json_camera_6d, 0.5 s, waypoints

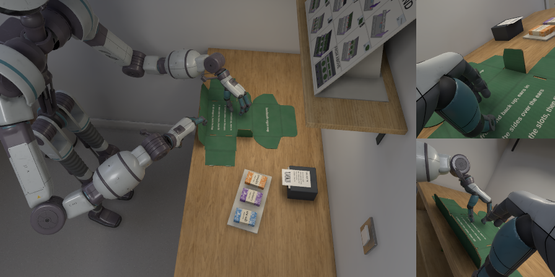R -76 -24 1549, 25 19 95, 68 -73 -3, 119, tips 21 -13 152, 30 129 154, 6 128 155. L 138 -138 1743, 11 80 59, -82 -26 50, 35, tips 21 -31 153, 30 -86 155, 6 -87 154. Base. Camera 2220, 0 -59 -81
{"right": {"position": [-0.076, -0.024, 1.549], "rotation": [-0.690, -0.651, 0.315, 0.678, -0.734, -0.030], "gripper": 0.119, "thumb": [0.021, -0.013, 0.152], "index": [0.030, 0.129, 0.154], "middle": [0.006, 0.128, 0.155]}, "left": {"position": [0.138, -0.138, 1.743], "rotation": [-0.558, 0.538, -0.632, -0.823, -0.261, 0.505], "gripper": 0.035, "thumb": [0.021, -0.031, 0.153], "index": [0.030, -0.086, 0.155], "middle": [0.006, -0.087, 0.154]}, "base": [0.000, 0.000, 0.000]}

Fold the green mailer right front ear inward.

{"right": {"position": [-0.089, -0.016, 1.558], "rotation": [-0.575, -0.790, 0.216, 0.773, -0.610, -0.176], "gripper": 0.094, "thumb": [0.021, 0.003, 0.153], "index": [0.030, 0.116, 0.155], "middle": [0.006, 0.114, 0.155]}, "left": {"position": [0.135, -0.128, 1.755], "rotation": [-0.556, 0.532, -0.638, -0.825, -0.258, 0.503], "gripper": 0.059, "thumb": [0.020, -0.007, 0.155], "index": [0.030, -0.086, 0.155], "middle": [0.006, -0.086, 0.154]}, "base": [0.000, 0.000, 0.000]}
